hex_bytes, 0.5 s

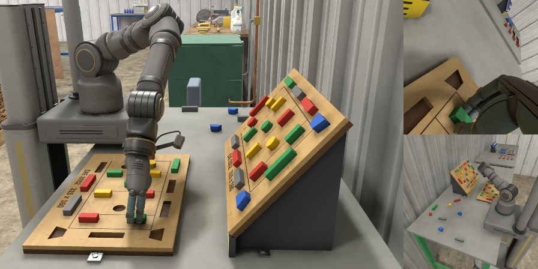R -129 400 640, -13 99 3, -1 3 -100, 14, tips 12 25 105, 17 51 106, 3 51 105. Base. Camera 433, 0 34 94, 100 1 0

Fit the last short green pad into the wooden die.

81E7416A980080E7FF8BE7FF77B80380089D8027FF89C803800800800
